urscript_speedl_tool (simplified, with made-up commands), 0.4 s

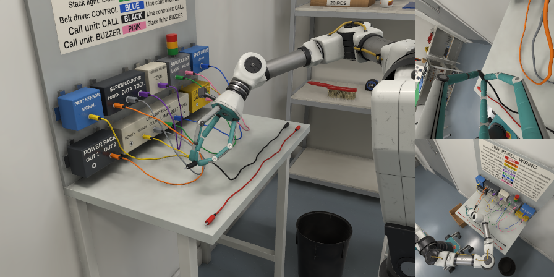R -43 479 933, -51 64 -58, 42 77 48, 13, tips 0 -24 200, 7 2 197, -8 2 197. Base. Camera 584, -2 41 91, 100 4 0

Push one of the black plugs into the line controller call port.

speedl(in_tool([0.088, 0.094, -0.200, -0.01, 0.56, 0.48]), a=5)
rq_move(255)
set_thumb([0.000, 0.000, 0.000])
set_index([0.000, 0.000, 0.000])
set_middle([0.000, 0.000, 0.000])
set_base([0.000, 0.000, 0.000])
